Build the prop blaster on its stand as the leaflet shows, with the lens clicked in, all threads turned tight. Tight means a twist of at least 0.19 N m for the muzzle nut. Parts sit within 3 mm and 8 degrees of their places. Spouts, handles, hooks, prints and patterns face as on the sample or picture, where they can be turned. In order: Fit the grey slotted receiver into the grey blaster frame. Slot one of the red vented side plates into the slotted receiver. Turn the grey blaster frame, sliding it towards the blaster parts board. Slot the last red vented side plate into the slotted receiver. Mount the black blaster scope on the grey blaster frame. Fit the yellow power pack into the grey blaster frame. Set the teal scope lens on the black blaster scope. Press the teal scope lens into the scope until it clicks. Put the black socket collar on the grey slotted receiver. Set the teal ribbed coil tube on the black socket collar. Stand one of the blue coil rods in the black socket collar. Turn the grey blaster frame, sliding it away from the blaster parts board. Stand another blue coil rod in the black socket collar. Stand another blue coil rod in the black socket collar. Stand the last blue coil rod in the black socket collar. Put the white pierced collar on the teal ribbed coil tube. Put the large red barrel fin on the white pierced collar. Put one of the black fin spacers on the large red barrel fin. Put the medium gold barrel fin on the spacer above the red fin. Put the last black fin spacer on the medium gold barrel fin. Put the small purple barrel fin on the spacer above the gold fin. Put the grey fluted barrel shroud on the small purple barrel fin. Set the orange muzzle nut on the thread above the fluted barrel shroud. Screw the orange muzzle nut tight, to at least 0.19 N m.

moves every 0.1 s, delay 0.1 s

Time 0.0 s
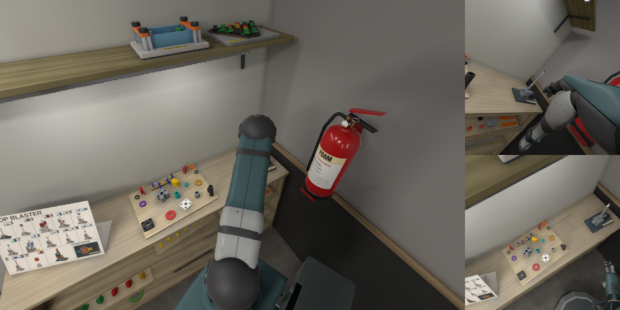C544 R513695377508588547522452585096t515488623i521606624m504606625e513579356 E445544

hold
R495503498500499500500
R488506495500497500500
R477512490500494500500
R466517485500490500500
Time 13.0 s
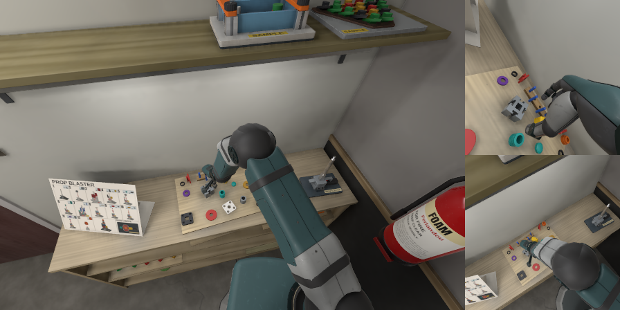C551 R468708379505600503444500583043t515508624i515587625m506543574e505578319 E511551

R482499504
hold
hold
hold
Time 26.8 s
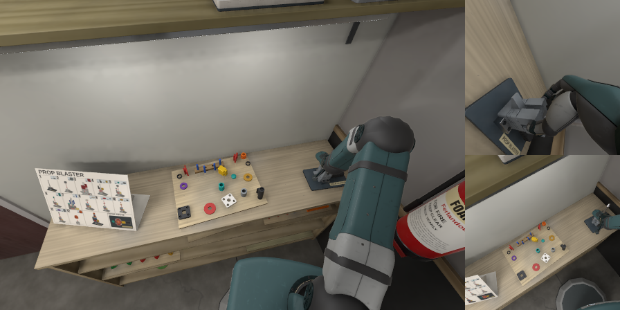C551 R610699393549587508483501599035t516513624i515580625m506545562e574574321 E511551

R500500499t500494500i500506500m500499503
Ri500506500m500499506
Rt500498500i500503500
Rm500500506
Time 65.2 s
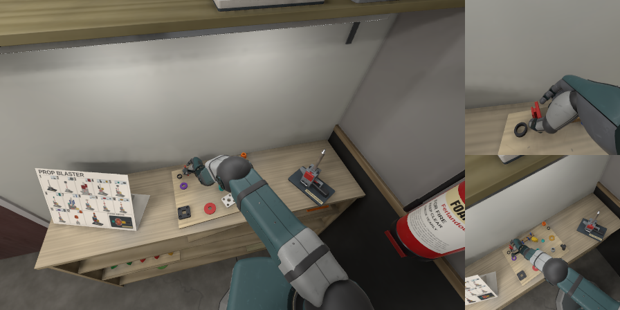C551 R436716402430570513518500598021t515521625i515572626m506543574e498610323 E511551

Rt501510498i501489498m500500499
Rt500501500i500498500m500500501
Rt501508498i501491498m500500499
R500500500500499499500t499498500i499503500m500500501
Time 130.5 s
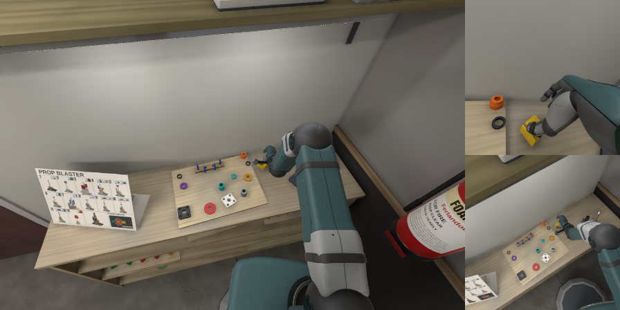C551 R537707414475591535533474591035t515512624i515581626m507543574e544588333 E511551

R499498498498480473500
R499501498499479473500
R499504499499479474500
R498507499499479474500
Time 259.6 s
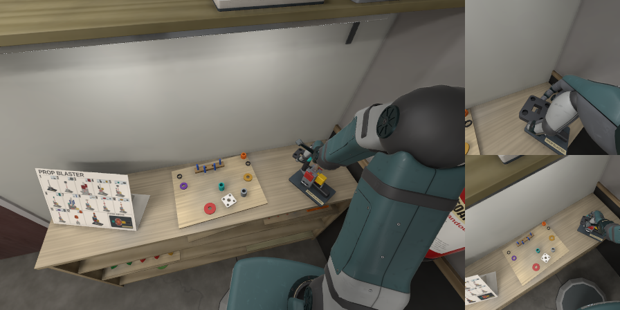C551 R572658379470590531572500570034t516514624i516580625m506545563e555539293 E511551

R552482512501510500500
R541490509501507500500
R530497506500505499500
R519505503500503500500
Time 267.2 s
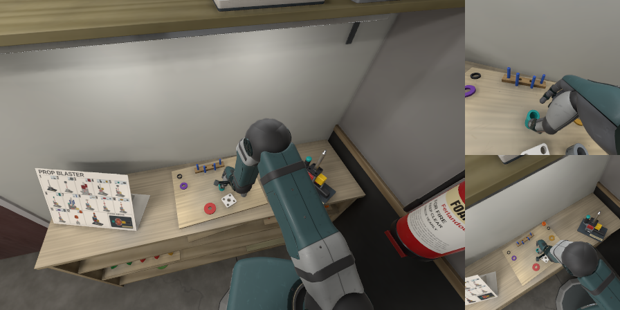C551 R484709378460592504510500599026t515519624i515575625m507544575e515578323 E511551

hold
R500500500
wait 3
R500505500
R500510500
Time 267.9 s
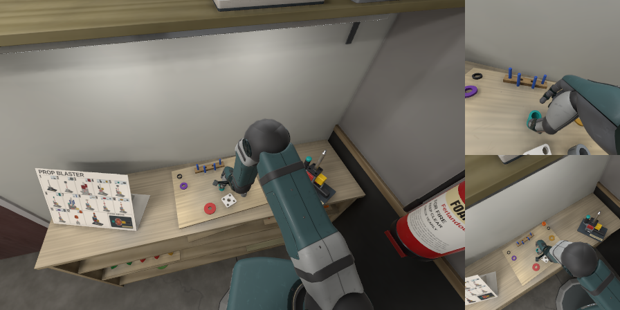C551 R483709378460591504510500599026t515519624i515575625m507544575e514578323 E511551

R500515500
R500517500
R500515499
R500509500
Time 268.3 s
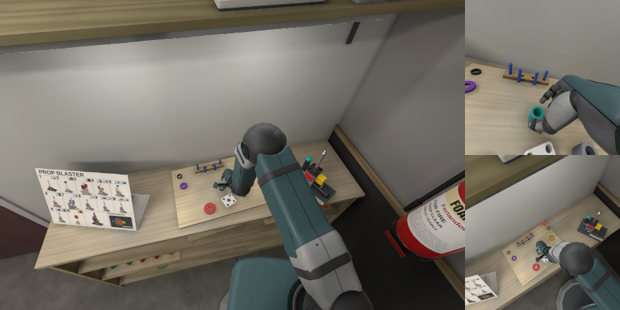C551 R483715378460591504510500599026t515519624i515575625m507544575e513583325 E511551

R500505500
hold
hold
hold
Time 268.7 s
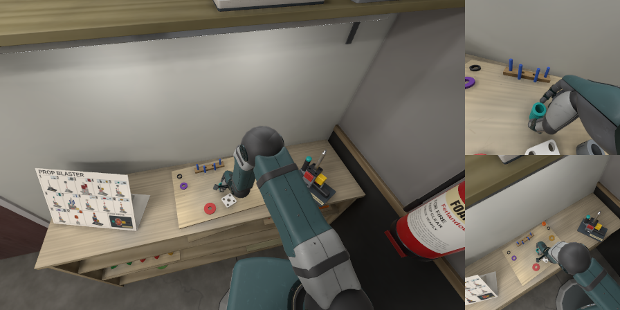C551 R483718378460591504510500599026t515519624i515575625m507544575e513586326 E511551

hold
Rt500505500i500496500
R500499500
Rt500505500i500495500
Rt500505500i500496500
Ri500496500
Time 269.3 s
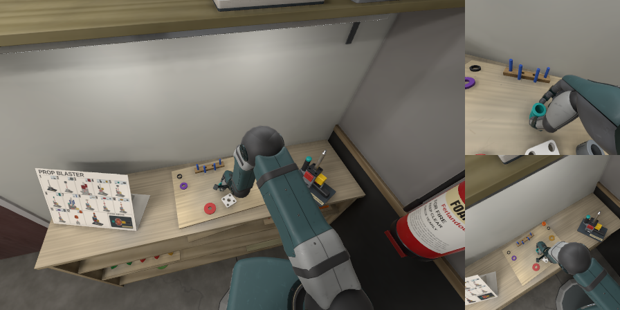C551 R483718378460591504510500599018t515524624i515570625m507544575e513586326 E511551

Rt500504500i500495500
Rt500505500i500495500
Rt500504499i500497499m500500499
Rt500510497i501491497m500500497
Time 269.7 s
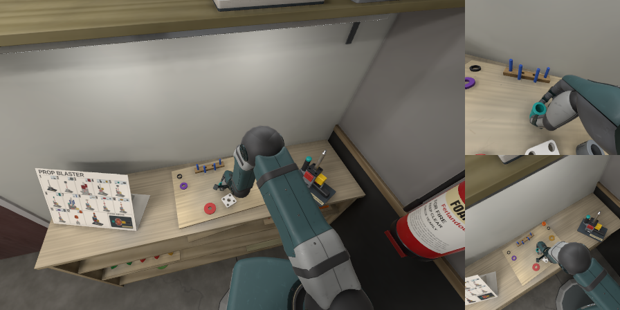C551 R483717378460591504510500599014t516527625i515567626m507544575e513586326 E511551

Rt501517495i502484495
Rt501518495i502483495m500500497
Ri502482495m500500497
Rm500500497
Ri503483495m500500497
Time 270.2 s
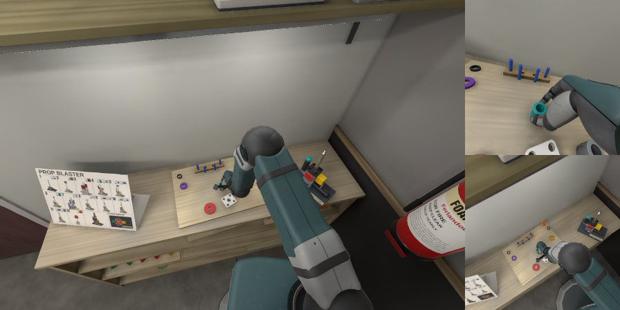C551 R483718378460591504510500599012t515528624i515566625m507544570e513586326 E511551

Rm500500497
hold
Rm500500497
R501496500
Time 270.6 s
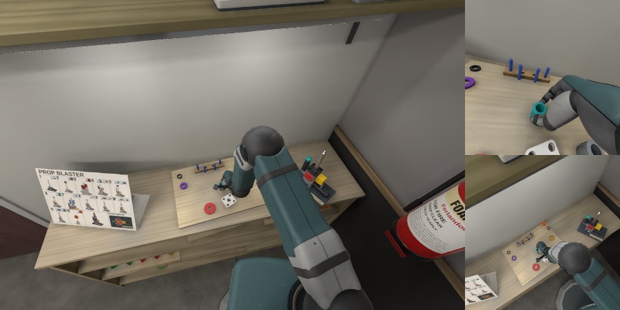C551 R483718378460591504510500599012t515528624i515566625m507544567e513586326 E511551

R502489500m500500497
R508482500500501500500
R517479501500503500500
R528474502500506500500
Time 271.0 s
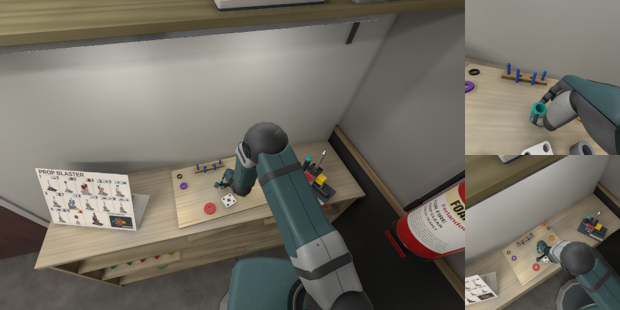C551 R485712378460591505512500599012t515528624i515566625m507544563e514582325 E511551

R538469503500508500500
R545465503500510500500
R549464503500510500500
R552464503499511500500
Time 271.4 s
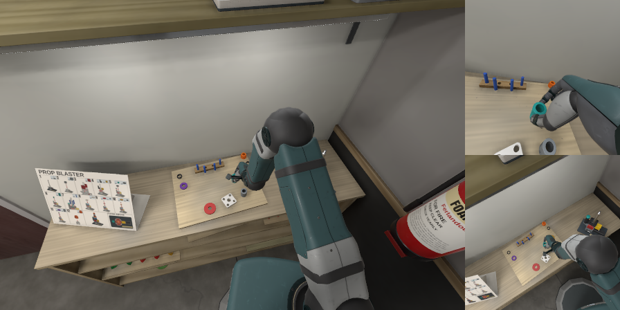C551 R502699379460591510524500597012t515528624i515566625m507544563e524570322 E511551

R553465503499511500500
R554466504500512500500
R555467504500512500500
R556468504500512500500
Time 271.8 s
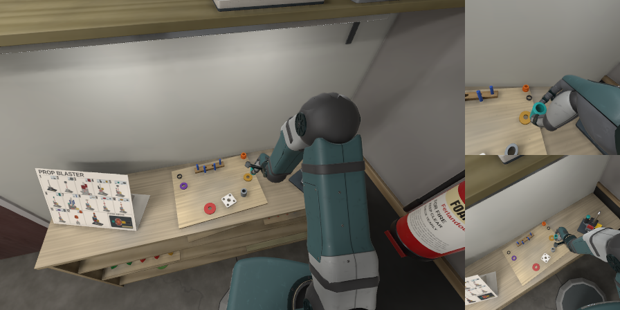C551 R524684381462591516540501592012t515528624i515566625m507544563e537556315 E511551

R556469504500512499500
R557469504500512499500
R557469504500512499500
R557470504500512500500
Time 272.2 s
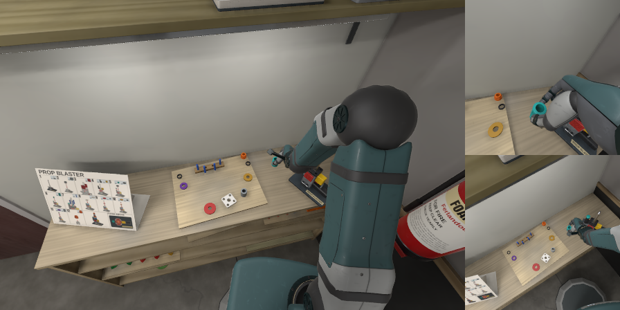C551 R547670383466591522555500583012t515528624i515566625m507544563e547547305 E511551

R556470504499512500500
R556469504499511500500
R557469504500511499500
R555471503500510499500
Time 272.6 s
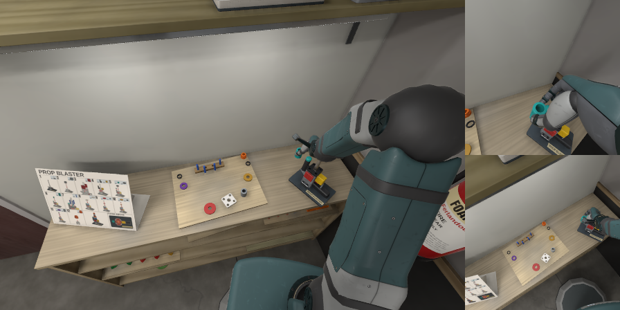C551 R570657384470591527569501573012t515528624i515566625m507544563e554541296 E511551

R552474502500509499500
R544480502500508500500
R534488502500506500500
R523497501500504500500
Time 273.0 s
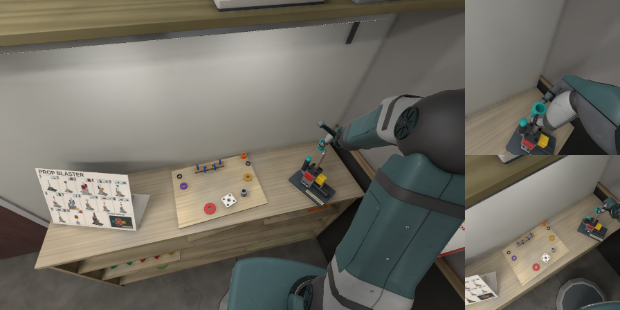C551 R590647386473591531577501563012t515528624i515566625m507544563e559539291 E511551

R514505501500502500500
R507507500500501500500
R503505500
hold
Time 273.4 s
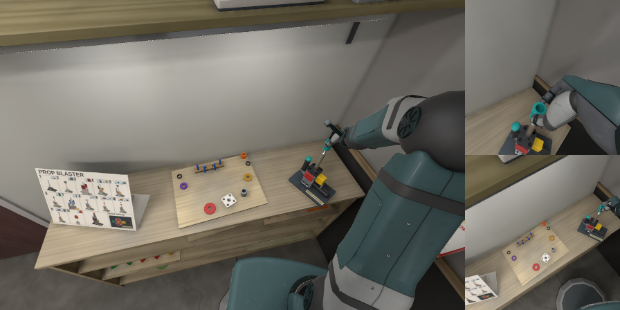C551 R595649386474591531579501561012t515528624i515566625m507544563e562540292 E511551

hold
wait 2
R501505499t502518495m500501499
R501510499499501501500
R501513500
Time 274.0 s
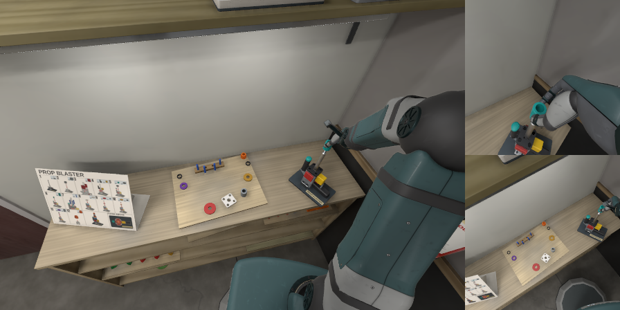C551 R595650386475591532579501561012t515528624i515566625m507545563e562541292 E511551

R500515500
R500520500
R500526500
R500532500
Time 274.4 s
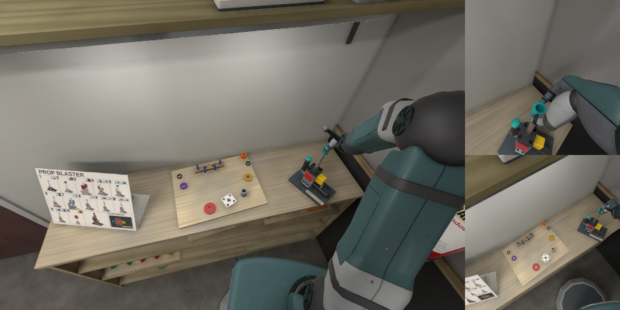C551 R595657386474591531580502560012t515528624i515566625m507545562e564543296 E511551

R500537500
R500538500
R500537500
R500535499
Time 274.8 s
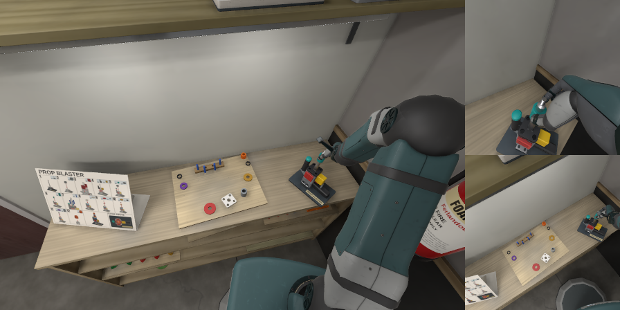C551 R595672386474592531580502560012t515528624i515566625m507545562e568551305 E511551

R500532499
R500524499
R500515500
R500506500
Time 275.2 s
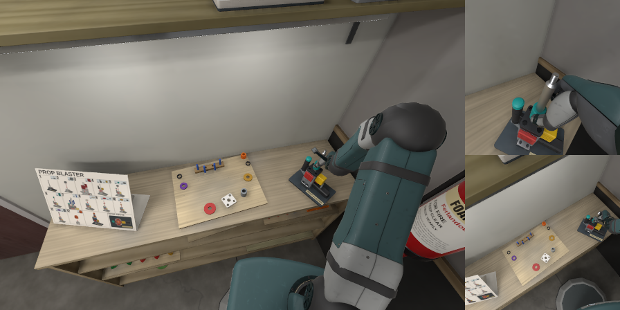C551 R595685386474591531580502560012t515528624i515566625m507545562e571560312 E511551

hold
R500500499
hold
R500500500
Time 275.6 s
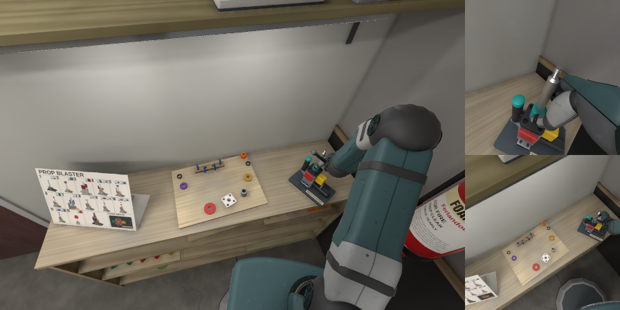C551 R595687386474591531580502560012t515528624i515566625m507545562e571561313 E511551

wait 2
Rt501509498i501491498
Rt500501500i500499500
Rt500498500i500502500
Rt500496500i500504500
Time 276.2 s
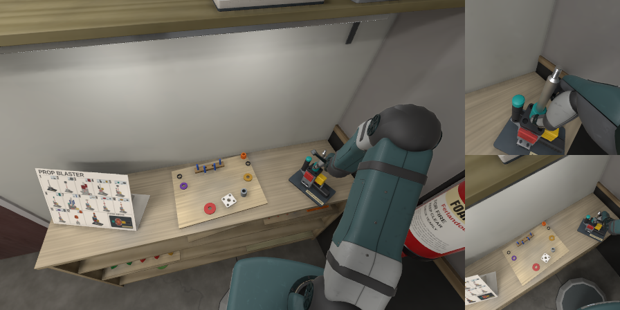C551 R595687386474591531580502560014t515527625i515567626m507545562e571561313 E511551

Rt500494500i500505500m500499503
Rm500499506
Ri500502500
Rm499500506
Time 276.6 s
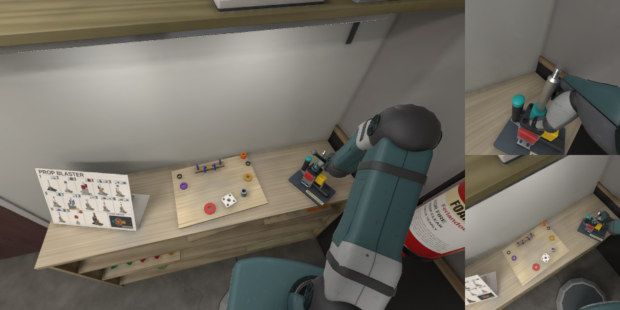C551 R595687386474591531580502560022t515522625i515573626m507544567e571561313 E511551

R501498498m499500506
R502494495500501500500
R505488490500502500500m500500502
R508484483500503500500i500499500m500500502
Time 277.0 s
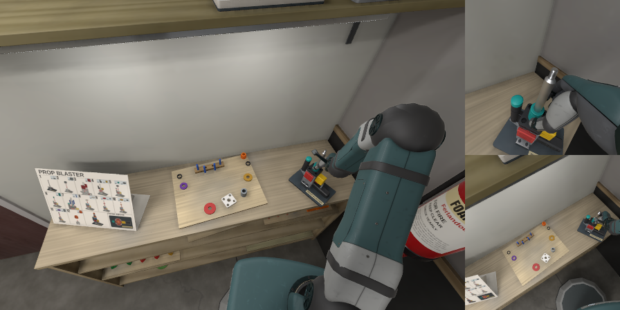C551 R596685385474591531580502560023t515521625i515573626m506544573e571560312 E511551

R509482478500503500500
R506482478500503500500m500500501
R497485482
R485490488499498500500
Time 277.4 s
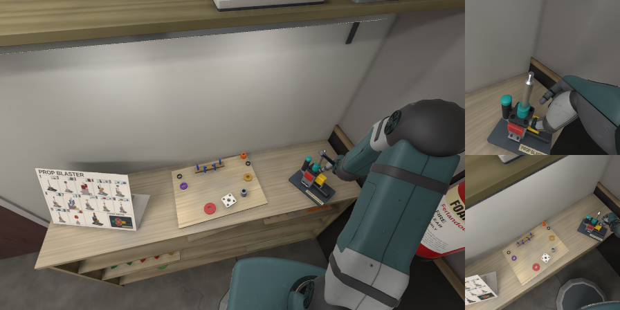C551 R599677376476591533583502556022t515521625i515573626m506544574e571553305 E511551

R474495495499495500500
R467499501500493500500
R468501504500493500500
R476503504500495500500
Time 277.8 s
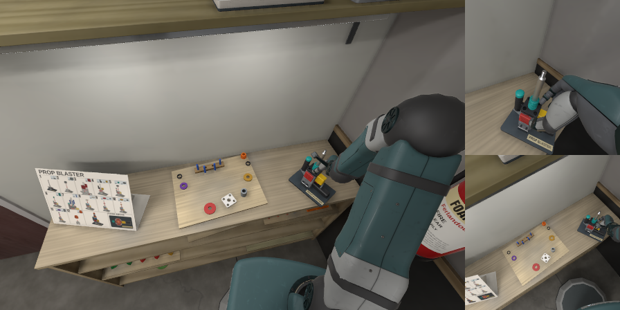C551 R588676374474592530578502562022t515521625i515573626m506544574e567549303 E511551

R486502503500497501500
R493501502
hold
R499500500500500500500
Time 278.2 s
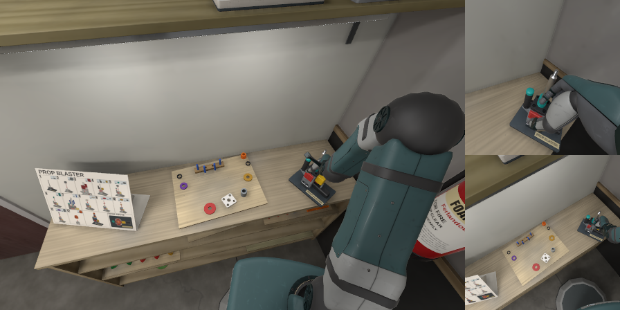C551 R582676375472592529576503565022t515521625i515573626m506544574e564549304 E511551

hold
hold
R493502503500498500500t500506500i500494500
R483504507499495499500
R470508513499490498500t500506500i500494500
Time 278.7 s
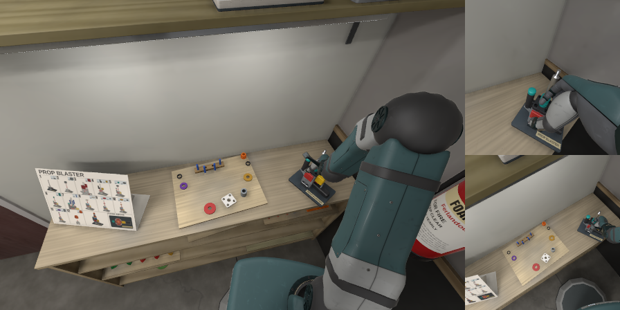C551 R580677376472592528575503566018t515524625i515570626m506544574e563549305 E511551

R459510517499487497500t500506499i500494499
R449513521498484496500t501514496i501486496m500500497
R443515523498481496500t500501500i499500500m501500500
R439516524498481496500t500496501m500500501
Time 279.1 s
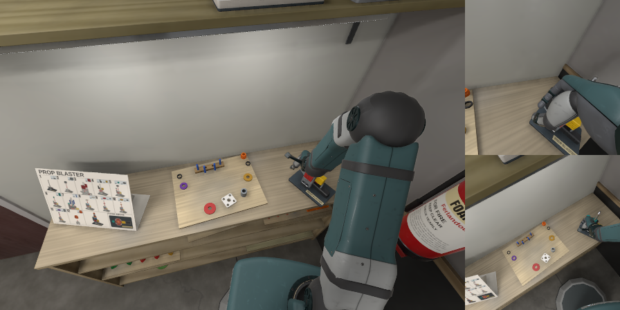C551 R562682383471594520559501580001t516535623i516558624m506544573e557553310 E511551

R438516524498481496500
R437515524499481495500i500502500
R437515523499481495500i500501500
R437516523499482495500
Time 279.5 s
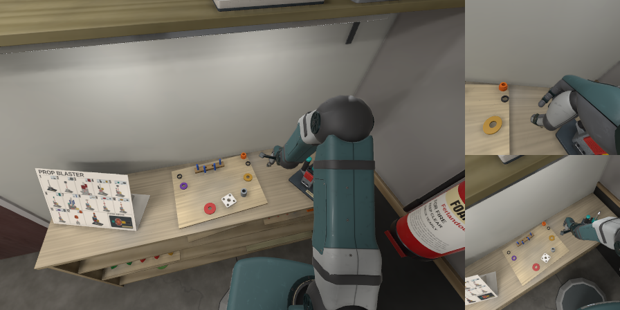C551 R537689393474596510535500594011t515529624i515564625m506544574e546560318 E511551

R437516524500482495500
R437516523500482495500
R437516522500483495500
R437516522500483495500
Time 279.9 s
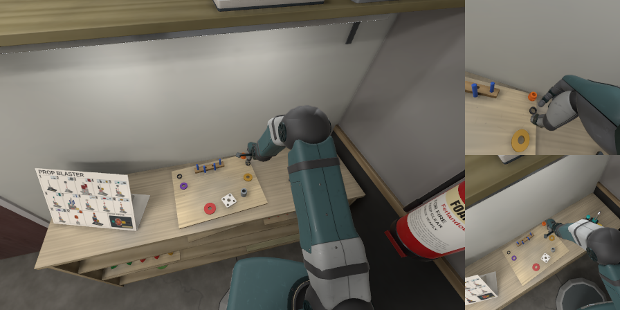C551 R511696403480598502509500600011t515528624i515565625m506544574e533570324 E511551

R438515522500484495500
R445514520501486496500
R454512516501488496500
R466509511501491497500
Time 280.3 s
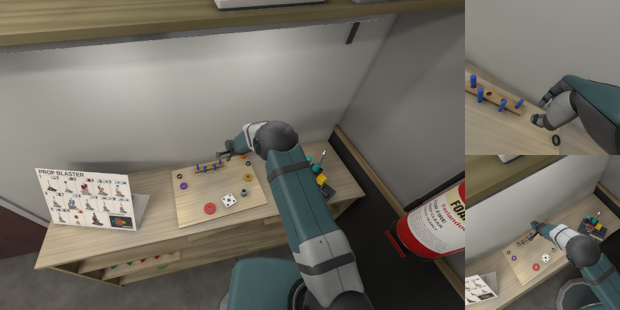C551 R488702412487599498487500599011t515528624i515565625m506544574e521583328 E511551

R477505507501495498500
R489502504501498500500
R496500501500499500500
R500500500500500500500
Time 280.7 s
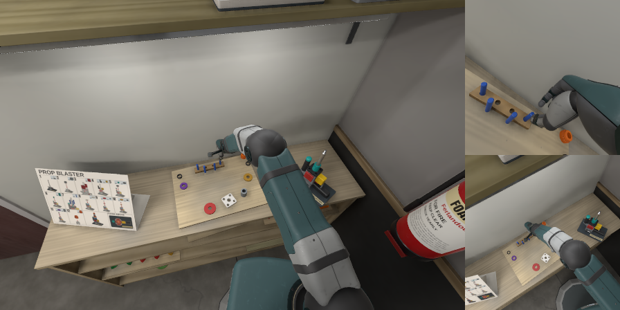C551 R480704414490599498479500598011t515528624i515565625m506544574e516591329 E511551

R500500500
hold
hold
R500508500
R500517500
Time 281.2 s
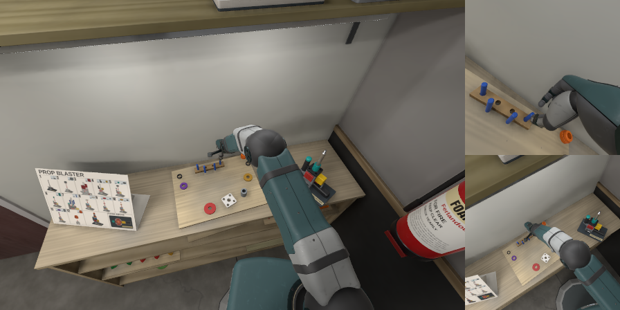C551 R480704414490599498479500598011t515528624i515565625m506544574e516591329 E511551

R500520500
R500516501
R500509500
hold
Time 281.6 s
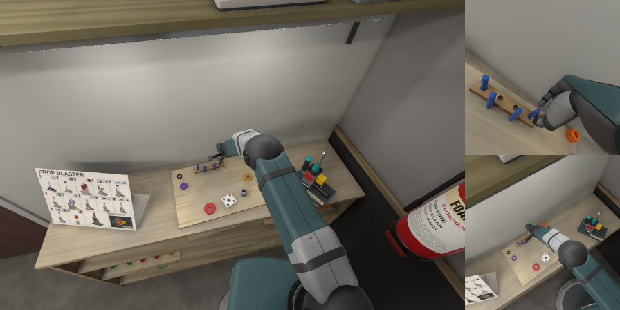C551 R479711414490599498479500598011t515528624i515565625m506544574e515597330 E511551

hold
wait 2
Rt500505500i500495500
hold
Rt500505500i501495500
